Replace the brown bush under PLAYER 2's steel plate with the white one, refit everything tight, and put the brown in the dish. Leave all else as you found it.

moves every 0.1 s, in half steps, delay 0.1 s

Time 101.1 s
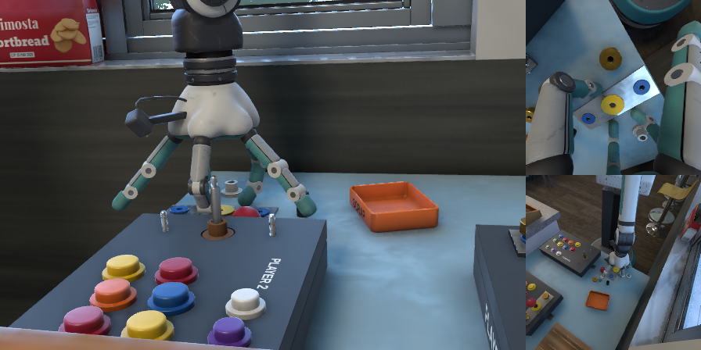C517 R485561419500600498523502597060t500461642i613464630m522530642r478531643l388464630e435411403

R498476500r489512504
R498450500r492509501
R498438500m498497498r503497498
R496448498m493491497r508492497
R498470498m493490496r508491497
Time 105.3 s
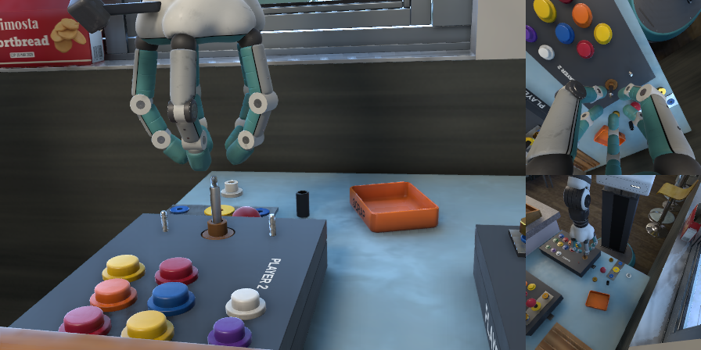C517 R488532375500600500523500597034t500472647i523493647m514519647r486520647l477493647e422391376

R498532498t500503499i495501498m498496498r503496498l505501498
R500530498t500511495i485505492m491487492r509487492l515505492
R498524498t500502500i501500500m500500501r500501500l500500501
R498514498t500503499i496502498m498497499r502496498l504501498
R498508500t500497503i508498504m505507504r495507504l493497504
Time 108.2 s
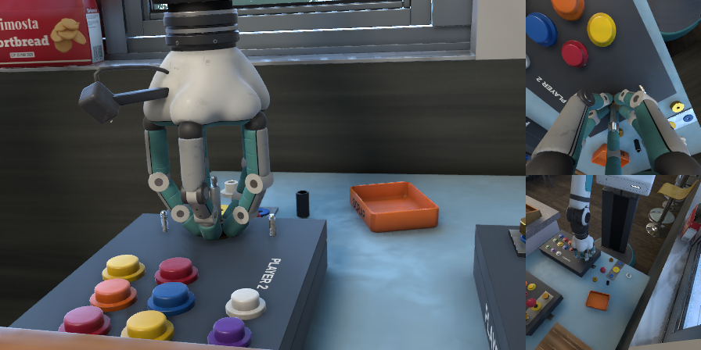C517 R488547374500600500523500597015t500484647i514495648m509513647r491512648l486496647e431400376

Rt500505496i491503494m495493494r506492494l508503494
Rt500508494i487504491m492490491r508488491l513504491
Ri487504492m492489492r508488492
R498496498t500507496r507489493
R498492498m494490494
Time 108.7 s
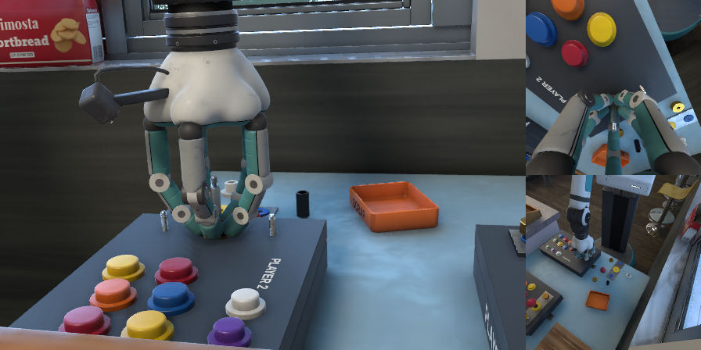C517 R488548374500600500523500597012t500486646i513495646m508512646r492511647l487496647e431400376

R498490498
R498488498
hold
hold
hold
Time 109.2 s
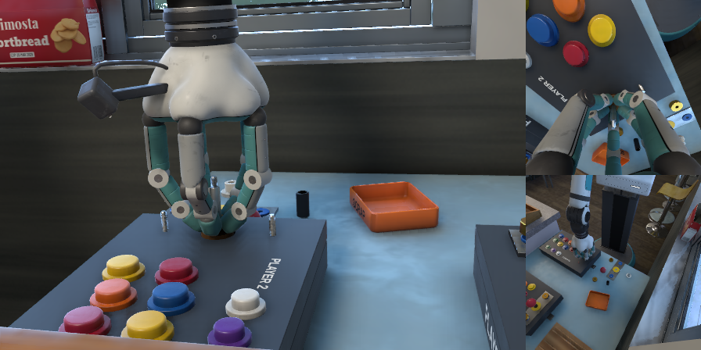C517 R488546374500600500523500597012t500485646i513495646m508511646r492511647l487496647e430399376

Rt500505497i491504495m495492495r505491495l509504495
Rt500502499i497501498m498497498r502497498l503501498
Rt500499500i501500500m500501500r500501500l499500500
hold
Rt500499500m500501500r499501500l499500500
Ri501500500m501501500
Rt500498499i502499499m501501499r499501499l498499499
Rt500498500
Rt500499500i502499500m501501500r499502500l498499500
Rr498502500l498499500
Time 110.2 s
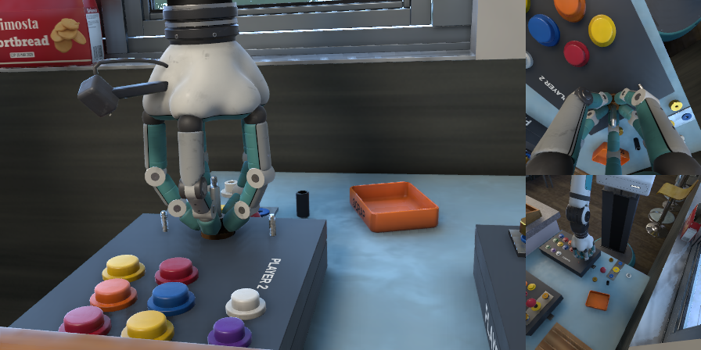C517 R488546374500600500523500597017t500483646i516495646m509514646r491513646l485495646e430399376

hold
R498500498i501500500m501501500l499500500
R498502498
R498502498t500499500
hold
hold
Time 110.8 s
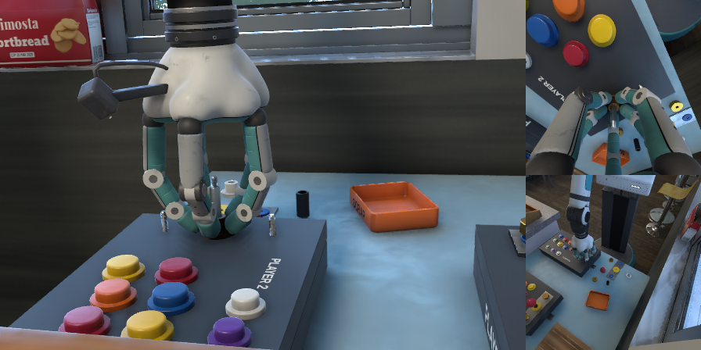C517 R488547374500600500523500597021t500482646i518494646m511515646r489515646l483494646e431399376

hold
Rt500502500i497501500m499498500r502498500l502501500
Rt500504500i496502500m498497500r502496500l504501500
Ri496502500m498497500r502496500
Rt500504501i495502500m498496500r503496500l504501500
Rt500500501i495501500m501500500r501500500l504502500
Rt500501499i497501498m498498498r502498498l502501498
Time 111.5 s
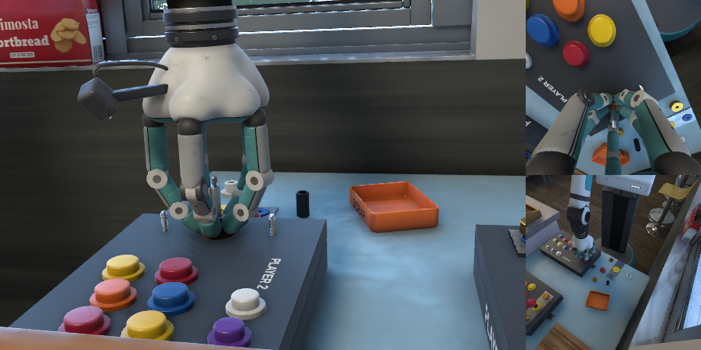C517 R488547374500600500523500597015t500484647i515495647m509513647r491513647l486495647e431399376

Rt500505496i492503494m495493495r506492495l508503495
Rt500509494i486504491m491488492r509487491l513504491
R498496500t500510494i484505490m490487491r510486490l515505490
R498490498t500509495l515505491
R498482498
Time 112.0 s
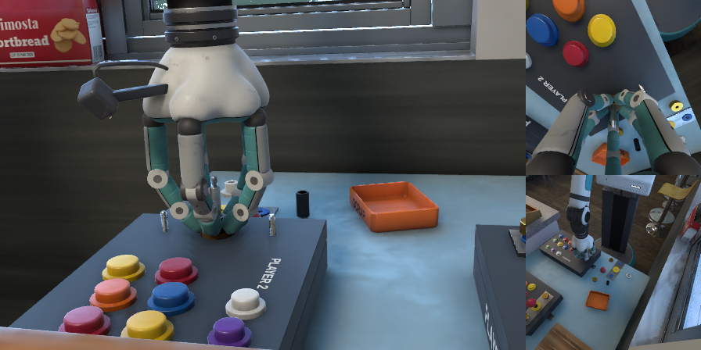C517 R488547374500600500523500597014t500486645i514495647m510513646r491513647l486495647e431399376

R498474498
R498466498i487504492
R498460498
R500450498
R498450498
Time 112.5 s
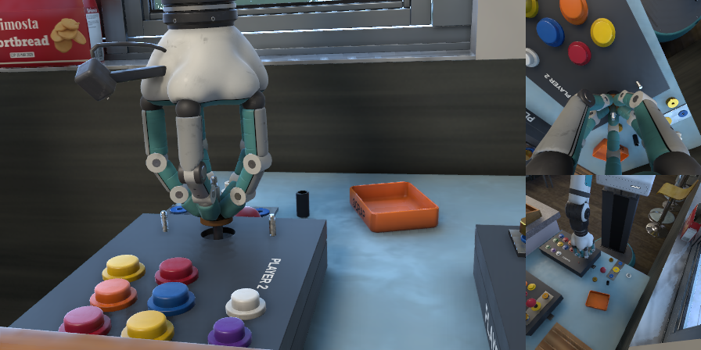C517 R488542374500600500523500597012t500486645i513496646m508512646r492512646l487495646e428396376

R498454498
R498460498
R498462498
R498466498
R500472498
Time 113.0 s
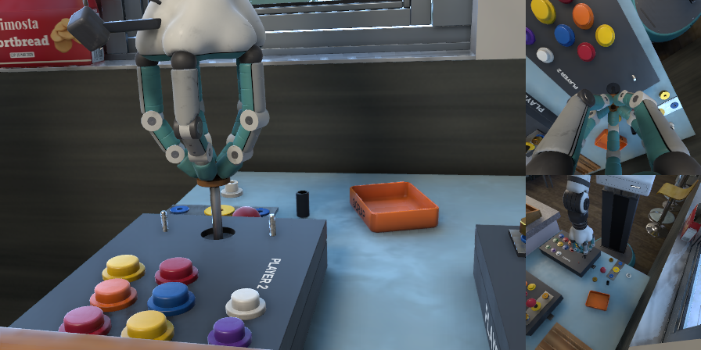C517 R488534374500600500523500597012t500486645i513495646m508512646r492512646l487495646e423391376

Rt500509495i488505493m493488492r508488492l513506492
R498510498
hold
hold
Rt500505497i494502496m496494496r504494496l507503496
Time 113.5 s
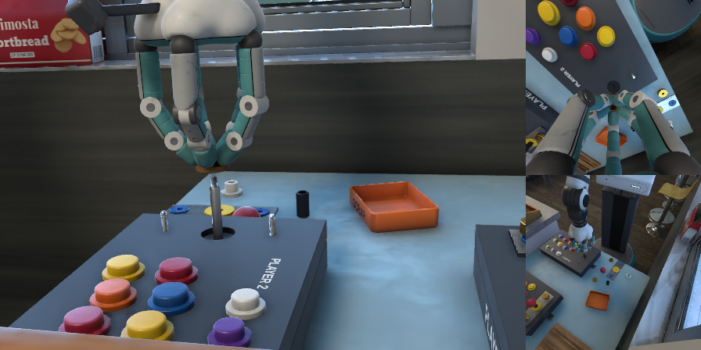C517 R488532374500600500523500597012t500486645i513495646m508512646r492511646l487495646e422390376

Rt500499500i499500500m500499500r500499500l501500500
Ri501500500m500501500r500501500l499500500
Rm500501500r500501500
Rt500500499i501500499m500501499r500501499l499500499
Rt500499499m501501499r499501499
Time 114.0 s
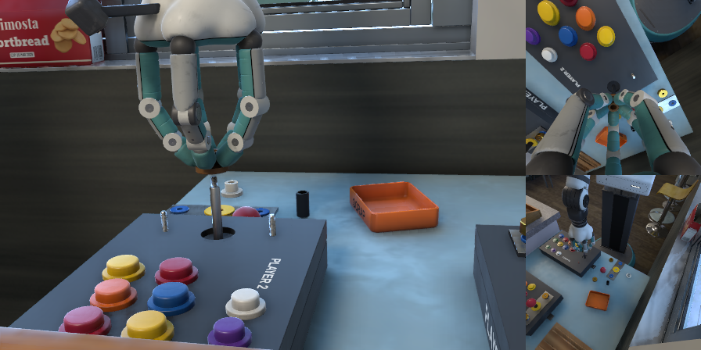C517 R488532374500600500523500597015t500484646i514495646m509513646r491513647l486495646e422390376

Rt500495500i505498500m503504500r497504500l495498500
Rt500495501i506498500m504504500r497504500l493498500
Ri505499501m503503501l495499501
Rt500498501
R498496500
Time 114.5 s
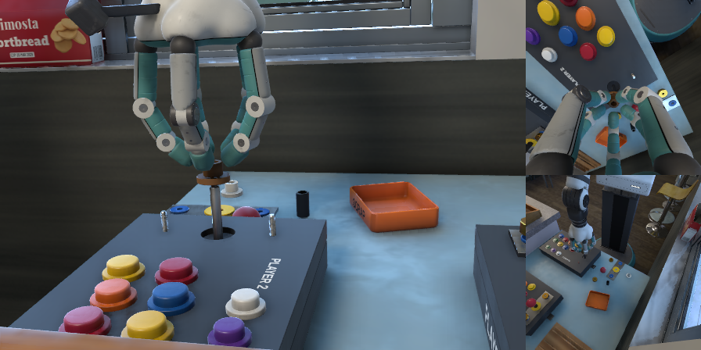C517 R488532374500600500523500597025t500479646i519493646m512517646r488517646l480493646e422390376

R498492500
R498488498
R498486498
R500488498
hold
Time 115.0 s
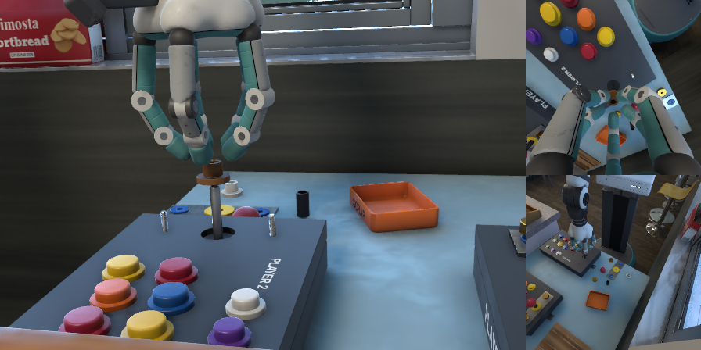C517 R488530374500600500523500597027t500478647i520493647m512518647r488517646l479493647e421389376

hold
R498498498
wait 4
R498508498
R498522498
R498544498
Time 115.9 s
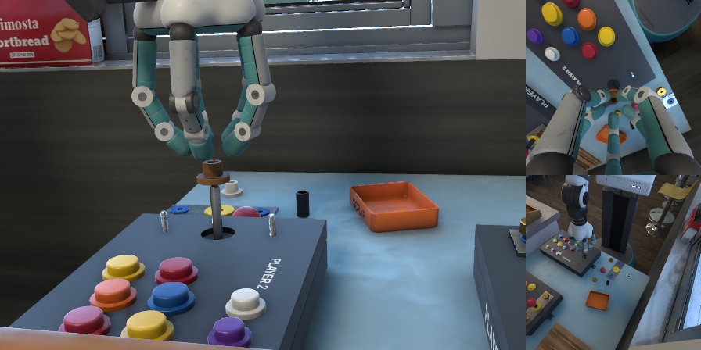C517 R488530374500600500523500597027t500478647i520493647m512518647r488517646l479493647e421390376

R498562498
R498564500
R498554500r499500501
R498538498
R498524498
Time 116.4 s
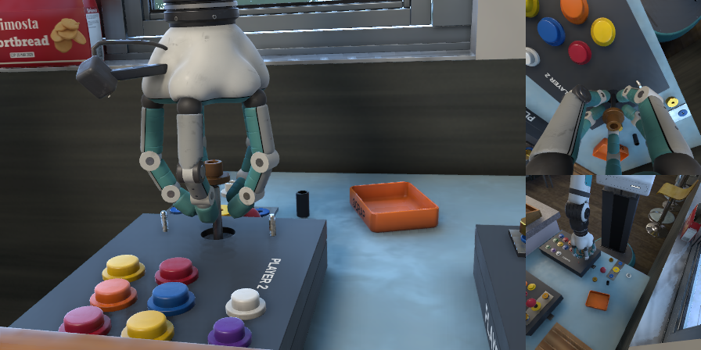C517 R488543374500600500523500597027t500478647i520493647m512518647r488517646l479493647e429398376

R498510498
hold
hold
Rt500504500i497501500m498497500r503497500l503501500
Rt500505500i495501500m497496500r504496500l505502500
Rt500505500i495502500m497496500r504496500
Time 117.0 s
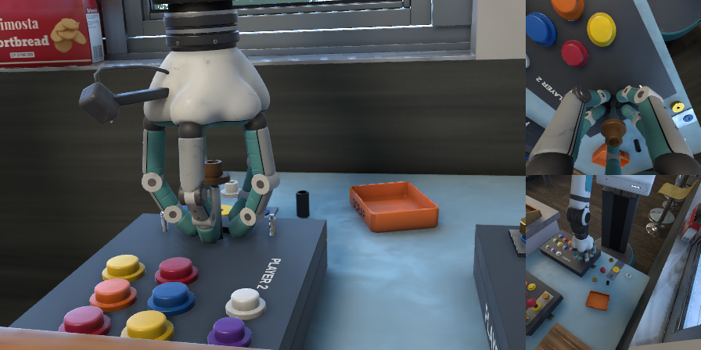C517 R488548374500600500523500597027t500478647i520493647m512518647r487517647l480493647e431400376

Rt500505500i495502500m497495500r503495500l505502500
Rt500505500i495502500m497495500r503495500l505502500
Rt500505500i495502500m497495500r503495500l505502500
Rt500505500i494502500m497495500r504495500l505502500
Rt500505499i494502499m496495499r504495499l506502499
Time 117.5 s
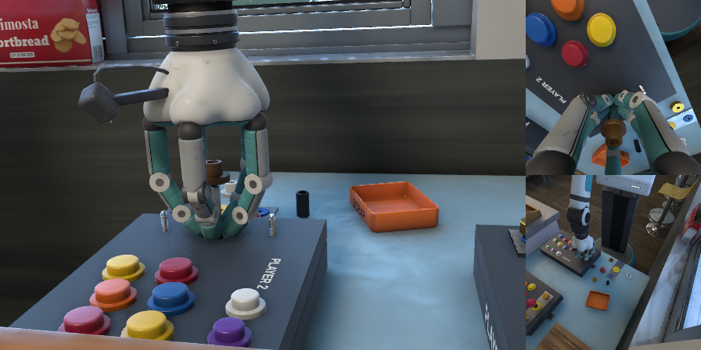C517 R488548374500600500523500597009t500487647i513496647m508511647r492510647l487496647e431400376

Rt500506499i492502501m495494501r505494501l506502499
Rt500501499i498500498m499498498r501498498l508502501
Rt500506496i490503493m494492493r507491493l509503495
Rt500512492i482506486m489485486r512484485l517505487
Rt500515491i479507485m487483486r513482485l519506484
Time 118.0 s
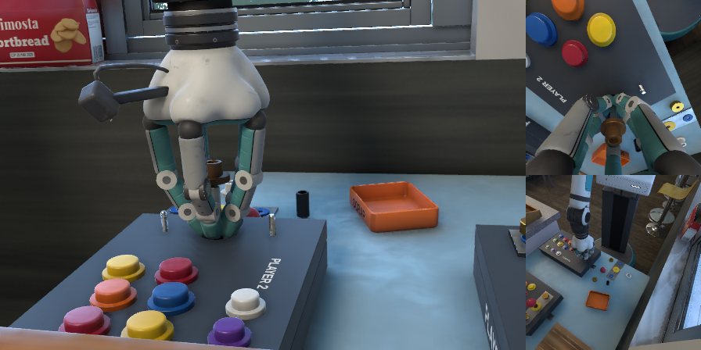C517 R488547374500600500523500597005t500489647i510497648m506508648r494508649l491497650e431400376

Rt500511494i483506489m490486490r510485489l515505489
R498496498r510486489l515505489
R498492498
R498488498r511486489
R498486498t500512493i483506489m490485489r512485488l517505489
R498484498t500513492i481506487m488484487r513483486l519506487
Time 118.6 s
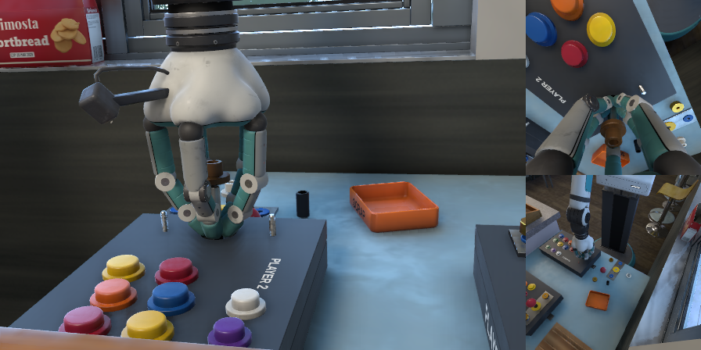C517 R488548374500600500523500597003t500490647i509497647m506508647r494508648l491497647e431400376

Rt500515491i479507485m487482485r514481484l521507485
Rt500516490i478507484m486481484r514480483l522507484
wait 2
Rt500508496i488504493m493490493r508490493l512504493
Rt500501500i500501500m501500500r501500500l501500500
Rt500499500i501500500r500501500l499500500
Rm500500499r500500499
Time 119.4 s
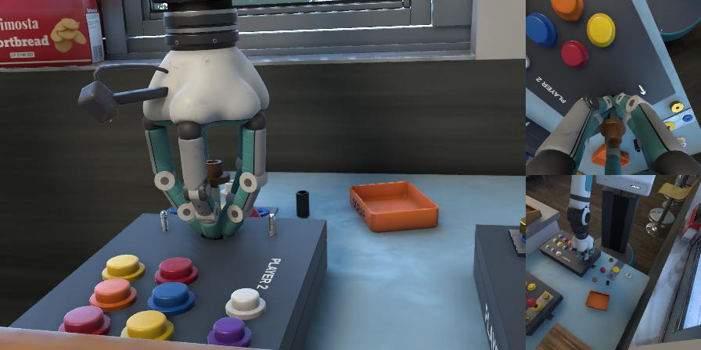C517 R488547374500600500523500597005t500490647i510497648m506509648r493508649l489497648e431399376

Rt500499499i500499499m500500499r500500499l500500499
Ri501499499m500501499r500500499l499500499
Rt500495499i505498499m502504499r497503499l496498499
Rt500492500i508497499m505507499r495506499l493497499
Rt500490500i509497500m506508500r494508499l491497500
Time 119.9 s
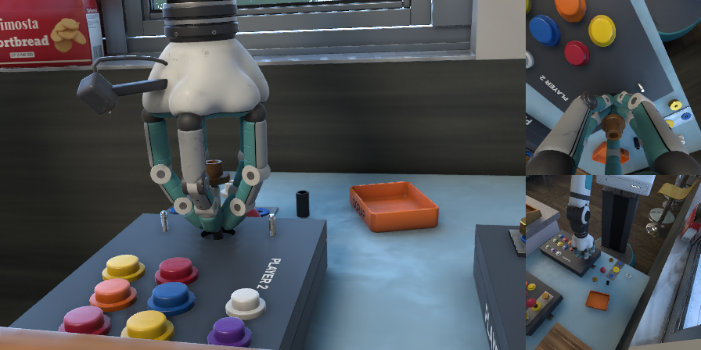C517 R488546374500600500523500597009t500488647i512496647m507510647r493510648l488496647e430399376

Rt500494500r496506499
Rm502503500l496499500
hold
R498496498
R498488498
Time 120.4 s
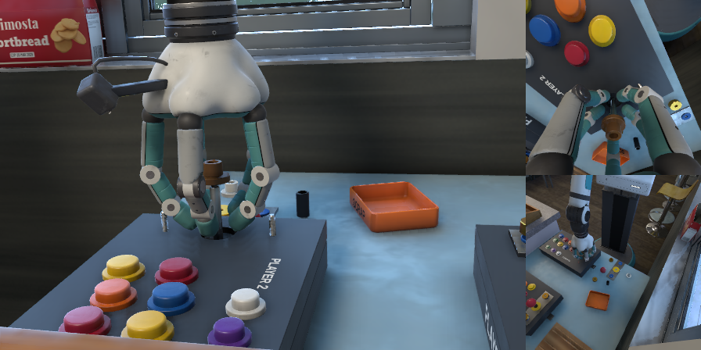C517 R488546374500600500523500597028t500478646i521493647m513518646r487518646l479493647e430399376

R498476498
R498464498
R500462500
R498470500
R498482498
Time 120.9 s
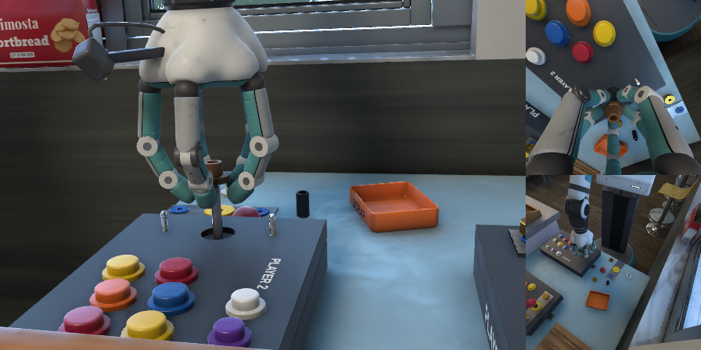C517 R488539374500600500523500597028t500478646i521493647m513518646r487518646l479493647e427395376

R498492498
hold
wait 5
R498508498
R498520498
R498534498
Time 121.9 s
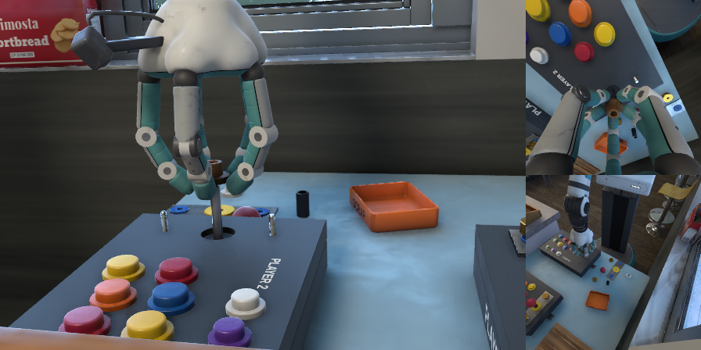C517 R488538374500600500523500597028t500478647i521493647m513518646r487518646l479493647e426394376

R498542498
R498536498
R500524498
hold
hold
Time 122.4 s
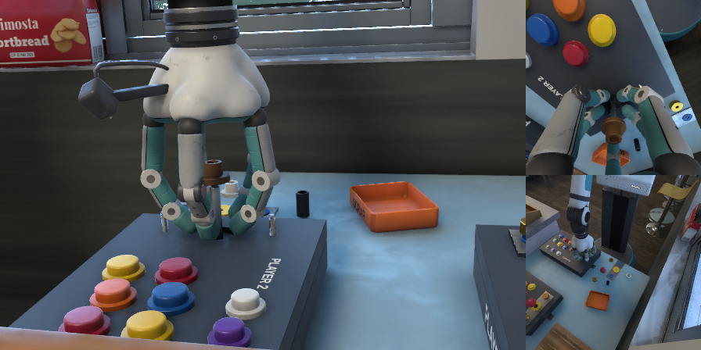C517 R488547374500600500523500597028t500478647i521493647m513518646r487518646l479493647e431400376

R498500500
hold
Rt500502500i498501500m499499500r501499500l501500500
Rt500505500i495502500m498496500r503497500l505501500
hold
Rt500505500i495502500m497496500r503496500l505502500
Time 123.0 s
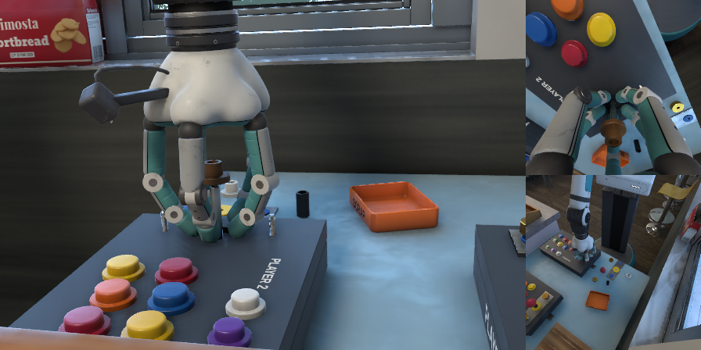C517 R488548374500600500523500597023t500481647i518494647m512516647r488516646l481494647e431400376

Rt500505500i495502500m497496500r503496500l505502500
Rt500505500i495502500m497496500r503496500l505502500
Rt500505500i495502500m497496500r503496500l505502500
Rt500505500i495502500m497496500r503496500l505502500
Rt500505500i494502500m497496500r503496500l505502500
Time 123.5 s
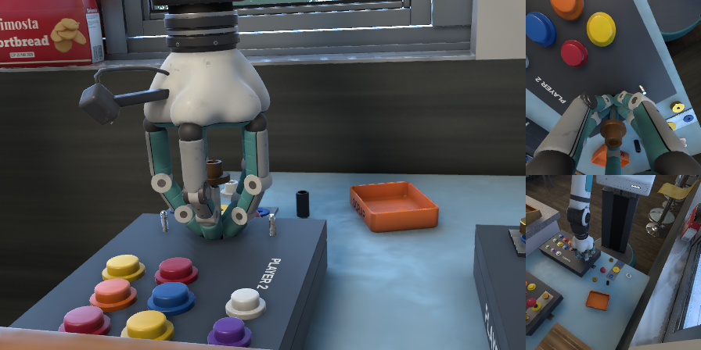C517 R488548374500600500523500597010t500488647i512496647m508511647r492511647l488496647e431400376

Rt500500499i496501500m496495499r503495499l506502499
R498498498i499500499m495494501r504494500l504501500
Rt500508496i489503494m495493495r505493495l509503494
Rt500518490i476508483m487482483r513483484l523507483
Rt500526483i465512470m480473469r519473471l533511470
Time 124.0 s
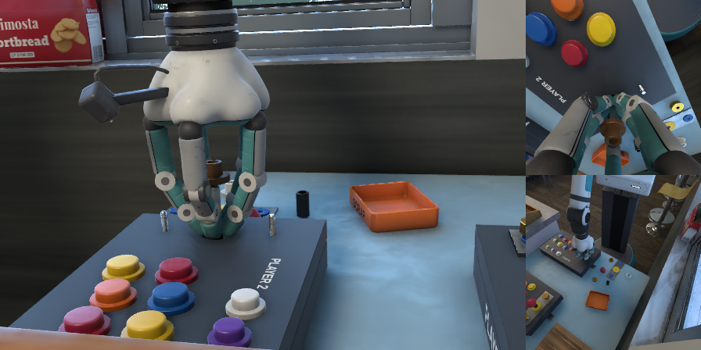C517 R488548374500600500523500597004t500490647i509497648m506508649r494508648l490497648e431400376

Rt500521486i471509477m483477477r516477478l529509477
R498492500t500519488i473508479m484478480r515478480l526507480
R498488500
R500484498t500520487i472509478m484477479r516477479l528508478
R500482498t500523484i469510474m482475475r518475475l531509474
Rt500525482i466510470m480472471r519472471l534510471
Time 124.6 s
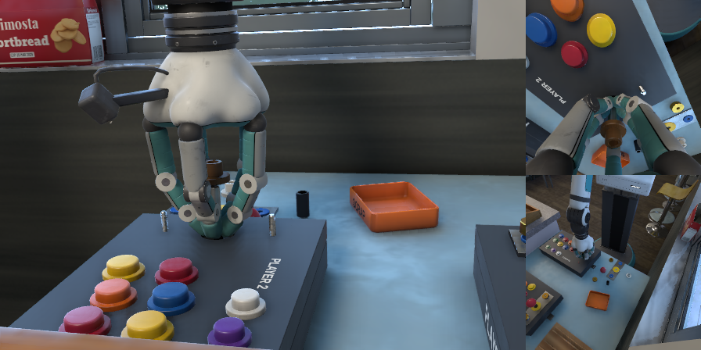C517 R488548374500600500523500597002t500491646i509498647m505508647r495508647l491498647e431400376

R500482500t500526481i465511468m479471469r520471470l535510469
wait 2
Rt500514491i480506486m488484486r511484487l520506486
Rt500499500i499500500m500499500r500499500l501500500
Ri500499500m500501500r500501500l499500500
R498484498i500500499m500500499r500500499
R496494498t500501499i499500498m500500499r499501499l499500499
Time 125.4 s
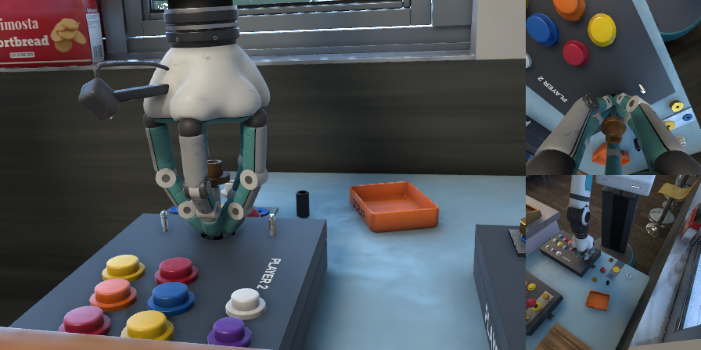C517 R488546374500600500523500597006t500489647i511497649m507509648r494509647l490498648e430399376

Rt500500499m500500499
Rt500496499i503499499m502503499r498504500l495498500
Rt500492499i507497498m504505499r496506500l493497500
Rt500489499i510496498m506507499r494508500l491496499
Rt500493500i508497500r495505500l493497500
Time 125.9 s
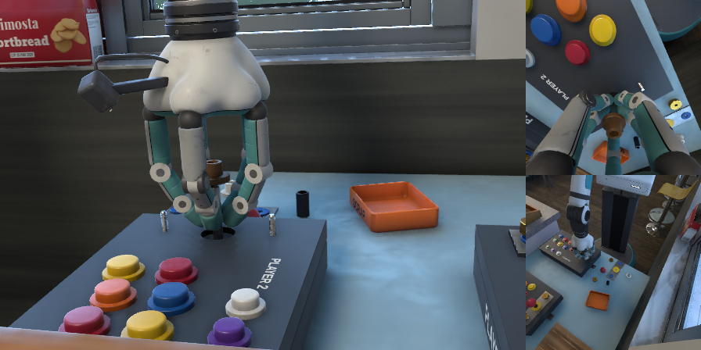C517 R488545374500600500523500597014t500485646i514496647m508512647r492513646l485496647e430399376

Ri504499500l496498500
Ri501500501
R498494498
R498488498
R498476498
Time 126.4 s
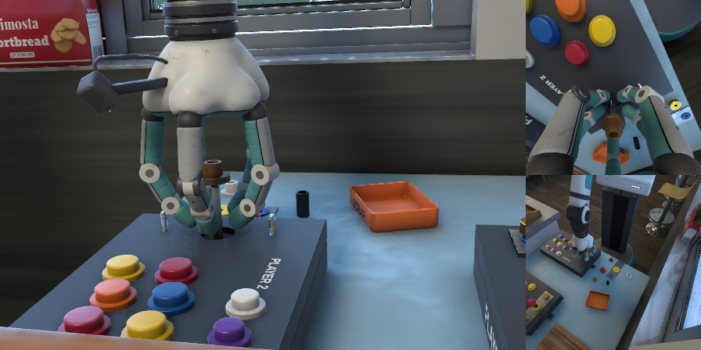C517 R488546374500600500523500597028t500478646i521493646m513518646r487518646l479493647e430399376

R498466498
R498464498
R498472498
R498482498
hold
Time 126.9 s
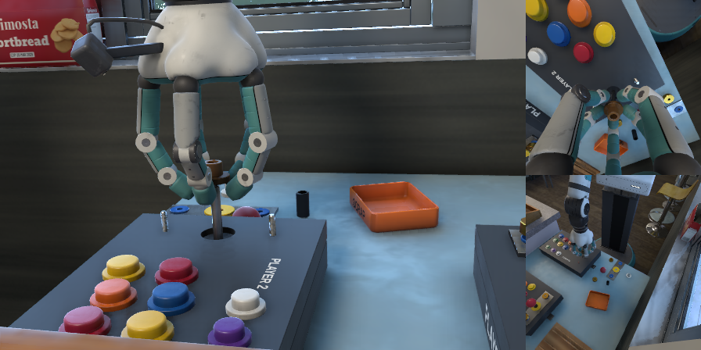C517 R488538374500600500523500597028t500478646i521493647m513518646r487518647l479493647e426394376

hold
hold
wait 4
R498508500
R498520500
R500534498
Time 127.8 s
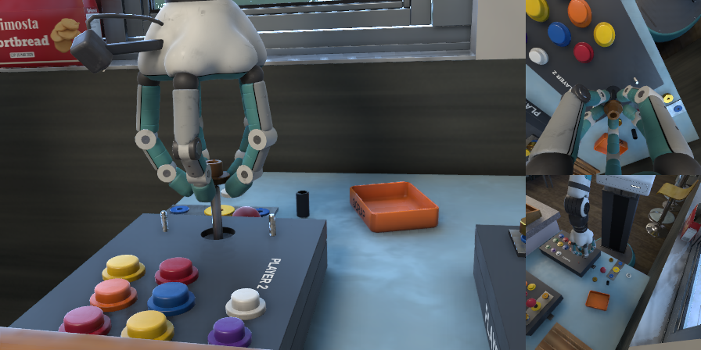C517 R488539374500600500523500597028t500478646i521493647m513518646r487518647l479493647e426394376

R500542498
R498536498
R498522500
R498510498
R498502498
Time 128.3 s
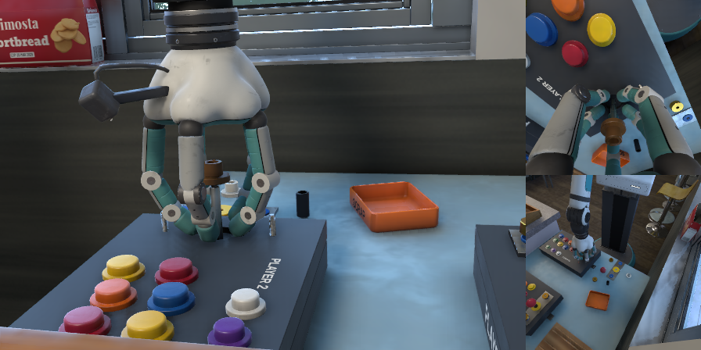C517 R488548374500600500523500597028t500478646i521493647m513518646r487518647l479493647e431400376

hold
Ri500499500
Rt500501500i498500500m499499500r501499500l502500500
Rt500504500i495501500m497497500r503496500l505501500
Rt500504500
Rt500504500i495501500m497497500r503496500l505502500
Rt500504500i495502500m497496500r503496500l505502500
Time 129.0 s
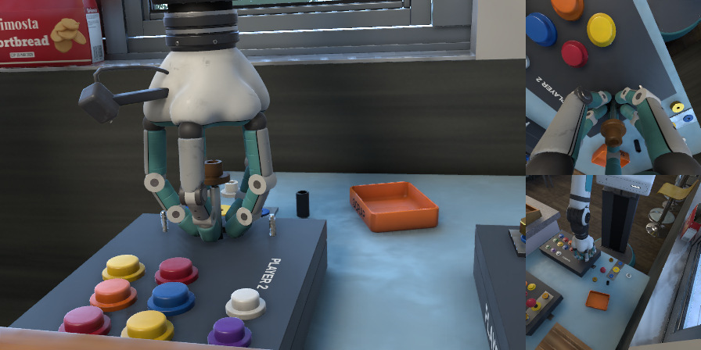C517 R488548374500600500523500597021t500481646i517495647m511515646r489515647l483494647e431400376

Rt500504500i495502500r503496500l505502500
Rt500504500i495502500m497496500r503496500l505502500
Rt500504500i495502500m497496500r503496500l505502500
Rt500504500i494502500m497496500r503495500l506502500
Rt500505500i493502501m497495500r504495499l507502501
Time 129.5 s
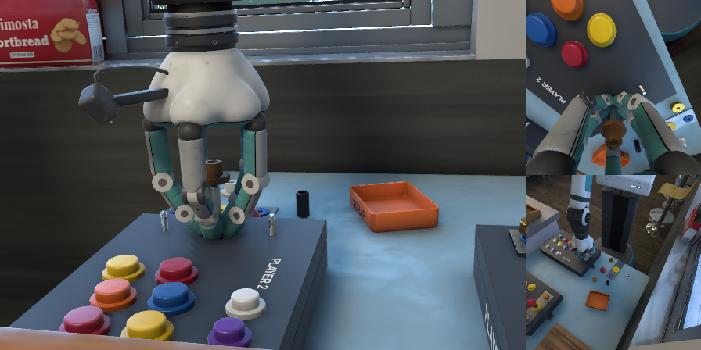C517 R488548374500600500523500597009t500487647i511497648m507511647r493510647l489496648e431400376

Rt500505500i499500499m496495500r501499499l502500499
Rt500506499m498497499
Rt500507496i485505492m493490493r508489493l514505492
Rt500518487i469510480m484477479r518476479l531510479
Rt500528477i458514463m477467463r525466463l543514462
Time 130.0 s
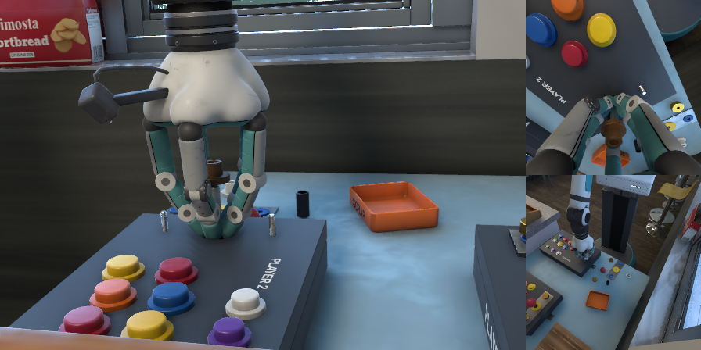C517 R488548374500600500523500597004t500490648i510497648m506509648r494509647l490497648e431400376

Rt500530475i455515456m475466458r526465458l545515456
Rt500529476
R498494500
R498492500i456514456l544515456
R498488500m477465459
R498484500
R498480500
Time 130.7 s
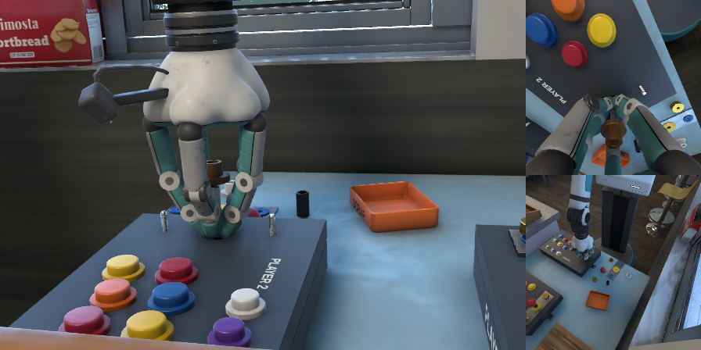C517 R488548374500600500523500597002t500492646i508498649m505508647r494507647l492497649e431400376

R498478500
hold
hold
Rt500516489i474508481m486480482r515480482l527509481
R500478500t500499500i499500500m499500500r501500500l501500500
Ri501500499m500501500r500501500l500500499
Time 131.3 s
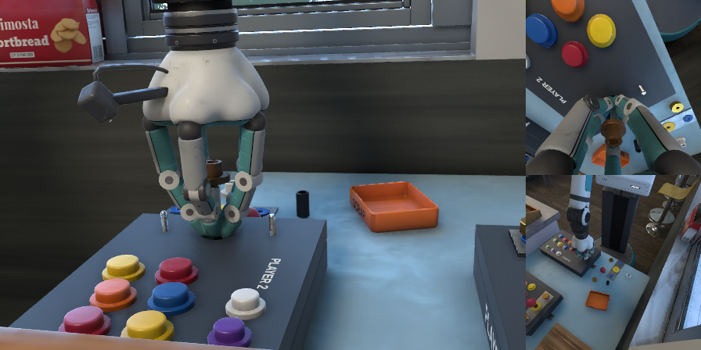C517 R488547374500600500523500597002t500491646i508498649m505508647r493507647l491497649e431399376

Rl500500498
Rt500500499i500500498m500500499r500500499l500500498
Ri501500499m501500499
Rt500496499i504499499m503503499r498503499l496499498
Rt500492499i509497498m505506499r496506499l492498498
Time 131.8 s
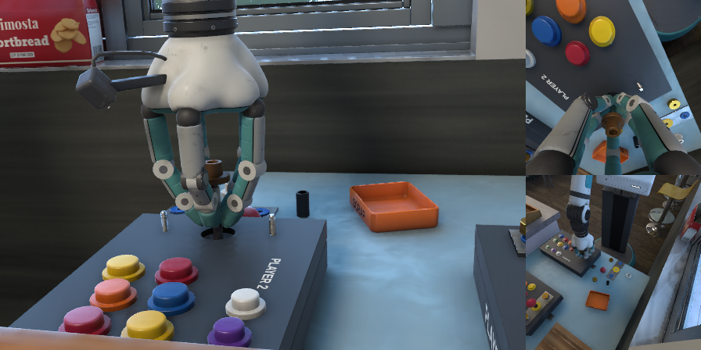C517 R488545374500600500523500597007t500488647i511497648m506510647r492509648l488496649e430398376

Rt500489499i510497498m506507499r495508499l490497498
Rt500492501l493498500
Rt500497501i504499500
Rm501502501
R498494498
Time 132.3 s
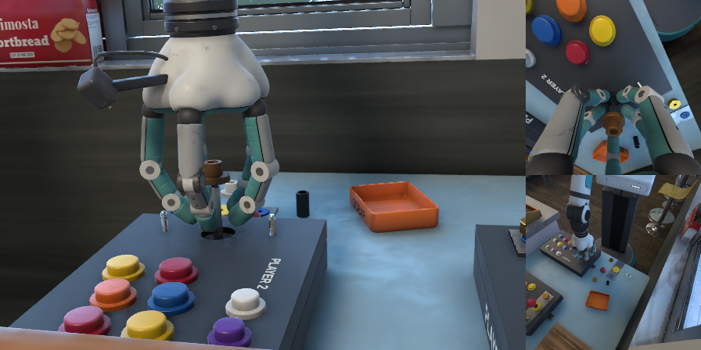C517 R488545374500600500523500597027t500477646i521494646m512517646r487517646l479493647e430398376

R498488498
R498480498
R498468498
R498466498
R498474498
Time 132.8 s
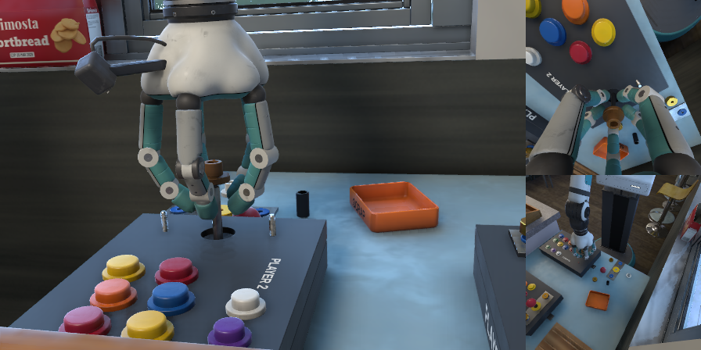C517 R488541374500600500523500597028t500478647i521494646m513518647r487518646l479493647e428396376

R498486498
hold
R498496498
hold
hold
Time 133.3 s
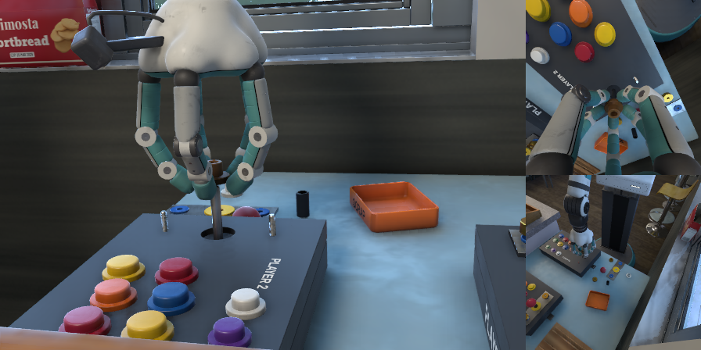C517 R488538374500600500523500597028t500478647i521494646m513518647r487518646l479493647e426394376

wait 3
Rt500497500i503499501m502502500r498503500l497499500
hold
Ri503499500m502502500
hold
R498496500
R498490500
R498486500
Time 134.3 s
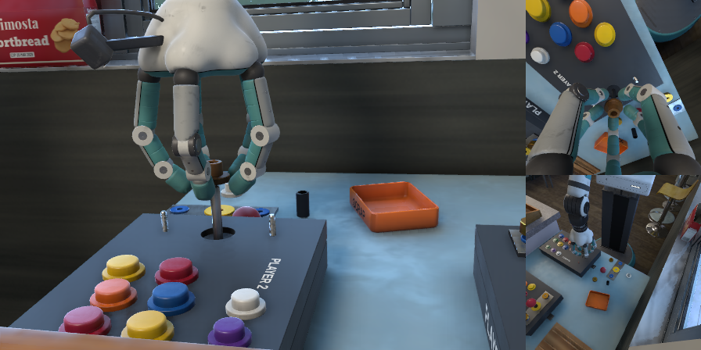C517 R488537374500600500523500597034t500475647i524492646m515520647r485520646l476492647e426394376

R500484500
R500486500
hold
hold
hold
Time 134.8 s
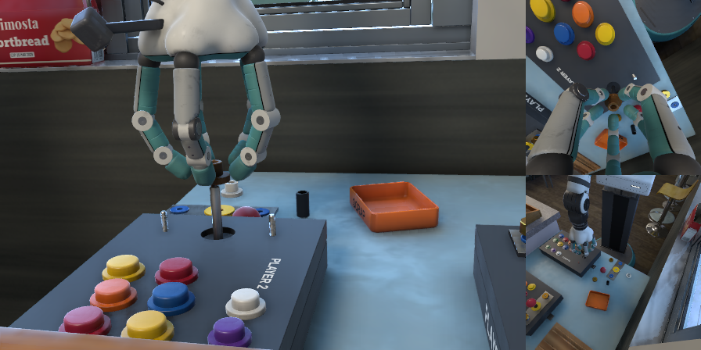C517 R488534374500600500523500597034t500475647i524492646m515520647r485520647l476492647e424392376

Rt500504500i497501500m498497500r502497500l504501500
Rt500505500i496501500m497496500r503496500l506502500
Rt500505500i496501500m497495500r503496500
Rt500505500i495501500m496495499r503496500l506502499
Rt500505500i495501500m496495499r503496500l506502499
Rt500505500i495501500m497496500r503496500l506502500
